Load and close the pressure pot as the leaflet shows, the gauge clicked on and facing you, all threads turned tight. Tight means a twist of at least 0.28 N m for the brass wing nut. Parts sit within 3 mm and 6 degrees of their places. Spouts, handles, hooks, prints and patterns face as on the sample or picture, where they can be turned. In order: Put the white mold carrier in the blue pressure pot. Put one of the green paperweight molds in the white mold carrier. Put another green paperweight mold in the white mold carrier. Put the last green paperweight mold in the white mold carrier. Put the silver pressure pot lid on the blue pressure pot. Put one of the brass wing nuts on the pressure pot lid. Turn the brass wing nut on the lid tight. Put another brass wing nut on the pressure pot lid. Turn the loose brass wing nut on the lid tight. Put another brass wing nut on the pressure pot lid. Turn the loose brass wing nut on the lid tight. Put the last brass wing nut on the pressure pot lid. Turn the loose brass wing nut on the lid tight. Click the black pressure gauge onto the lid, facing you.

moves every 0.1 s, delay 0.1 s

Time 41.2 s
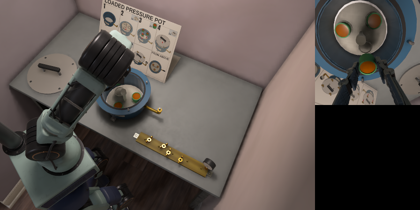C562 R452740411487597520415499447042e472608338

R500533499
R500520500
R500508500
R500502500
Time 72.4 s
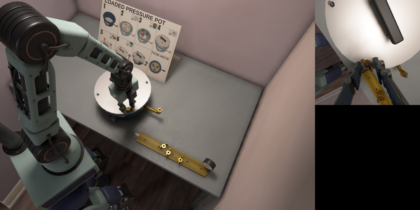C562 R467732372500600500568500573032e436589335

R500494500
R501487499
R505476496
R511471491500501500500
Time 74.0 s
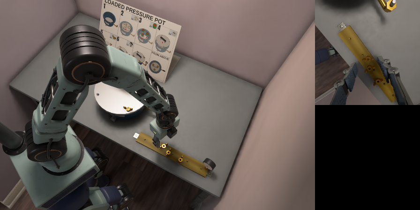C562 R505746340499600500575500566055e464599330

R500508500
hold
hold
hold
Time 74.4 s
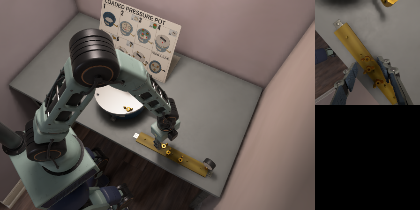C562 R505748340500600500576500565055e465600330

R500504500500504500500
R500509499500509500500
R501512499500512500500
R501513499500513500500
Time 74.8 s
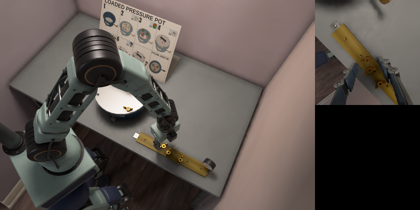C562 R505751340500600500582500557055e467602332

R500515499500511500500
R500515500500507500500
R500513500
R500509500
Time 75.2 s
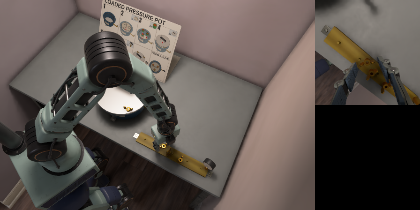C562 R505757340500600500588500547055e472606334

hold
R500501500
R500500500500500500474
hold
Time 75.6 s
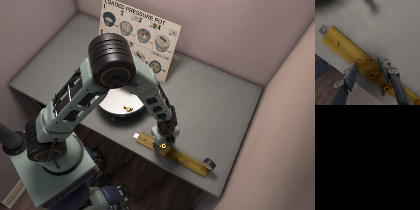C562 R505759340500600500588500547055e473607334

hold
hold
hold
hold
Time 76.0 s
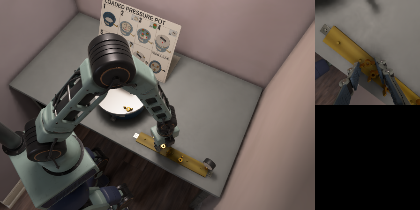C562 R505759339499600500588501547039e473607334

hold
hold
R503493502
R502484502
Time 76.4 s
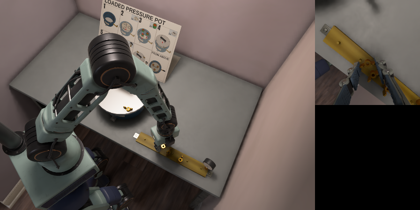C562 R505758340500600500588500547039e472606334

R499469502500496500500
R497457504500490500500
R492451511500478500500
R488451518499467500500
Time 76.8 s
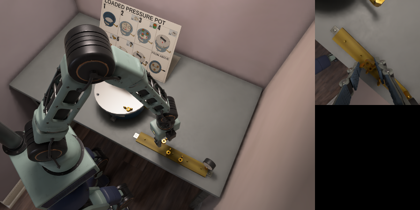C562 R504741342501600501579499561039e458596330

R484456527499461500500
R479463534500460501500
R476471540500460501500
R473478543500460501500
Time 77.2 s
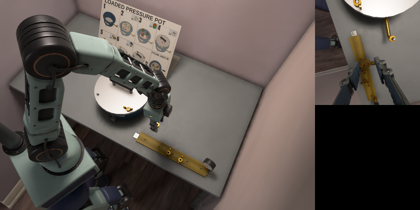C562 R495724356501600500532500595039e443589328

R472484545500461501500
R472486546500460501500
R472486546501460501500
R471486546501460501500
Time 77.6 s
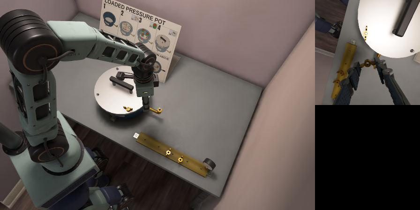C562 R483718375500600499473501596039e438588330

R471486546501461500500
R471487547500461500500
R471487547500460501500
R472487546501461501500
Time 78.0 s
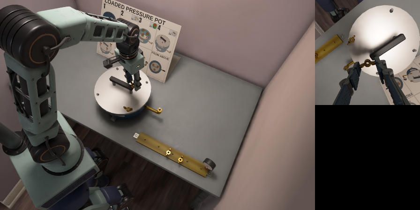C562 R470712396500600499423501564039e437589334

R472487545501461501500e509506513
R472487545501461500500
R473493546501461500500
R473501544501461501500
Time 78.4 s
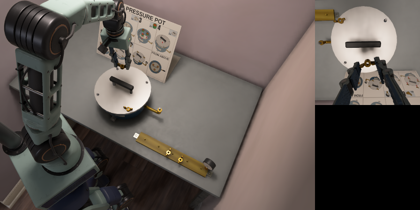C562 R458707415501600500401501510039e441592342

R479518535500463501500
R486532524501467500500
R493531512501478500500
R498520503501490500500
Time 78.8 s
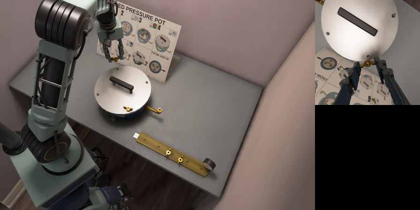C562 R451717427500600499407500464039e448599353

R500510499
hold
hold
hold
R500506500
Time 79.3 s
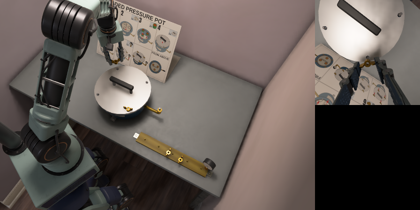C562 R451720426500600500408500462039e449600354

R500513500
R500516500
R500515500
R500514500
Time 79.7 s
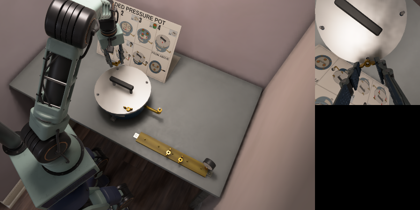C562 R451725426500600500408500462039e450602357

R500513500
R500511500
R500509500
hold
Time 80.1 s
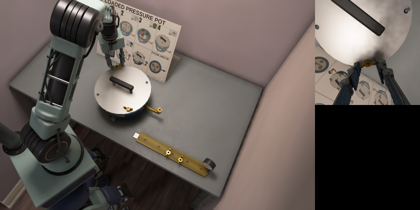C562 R451729426500600500408500462039e451604359

R500507500
hold
hold
R500504500500520500500
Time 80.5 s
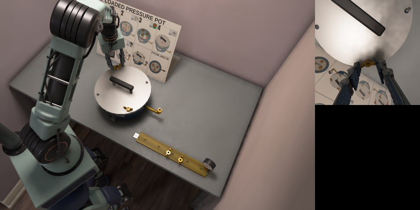C562 R451729426500600500408500462039e451604359

R500503500500541501500
R500503500499549500500
R500500500499550500500
R500499500500549499500
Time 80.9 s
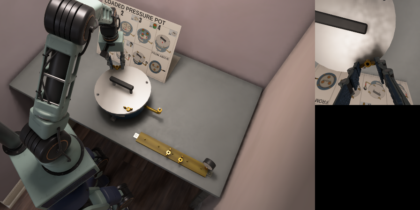C562 R451730426500600499402500517039e445602361

R500499500500549500500
R500499500500548500500
R500500500500546500510e490498503
R500500501500529500500
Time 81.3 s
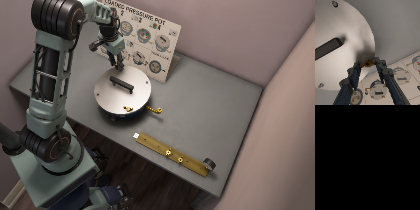C562 R451730426500600500438500578039e439601362

R500500501500511500500
R500500500
R501499500
R506496503
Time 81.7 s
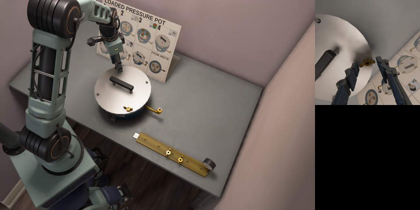C562 R451730427500600500453500588049e439601362

R512494507
R513495507
R511497505500500500460
R507498503500500500460
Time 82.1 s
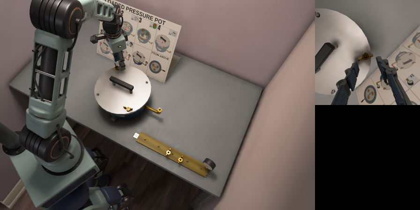C562 R456728429500600500453500588049e441602363

R503499502500500500460
R500500501500500500460
R500500500500500500469
R500500500
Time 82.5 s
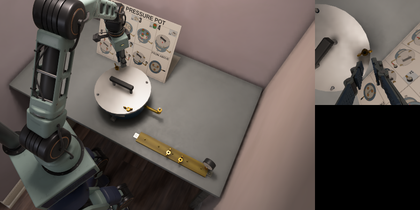C562 R457728430500600500453500588011e441602363

hold
hold
hold
hold
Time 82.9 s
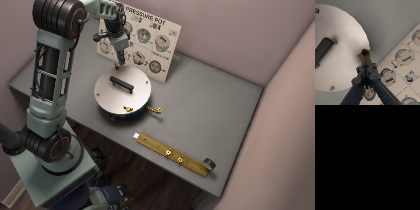C562 R457728430500600500453500588000e441602363

hold
R500500498
R501500486
R500500475
R489500474
R476500483
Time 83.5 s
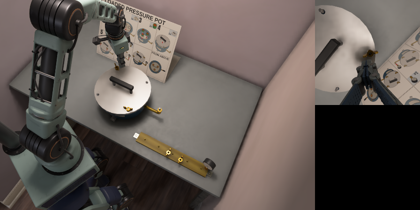C562 R457728423500600500453500588000e440599358

R469500498
R472500512
R484501525
R497501531
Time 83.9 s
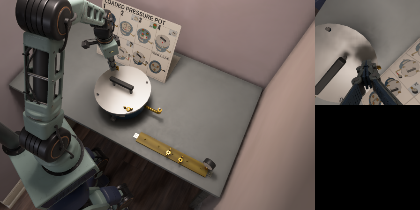C562 R445727424500600500453500588000e435599361

R514501527
R526500518
R531500502
R528500487
